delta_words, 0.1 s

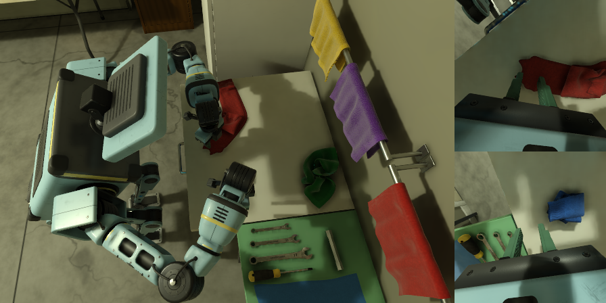R 29 990 309, 0 100 -1, -8 1 100, 33. L -72 1050 565, 1 100 0, 60 -1 80, 31. Base. Camera 1212, -1 90 45, 100 1 0

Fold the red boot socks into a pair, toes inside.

L left 1 down 12
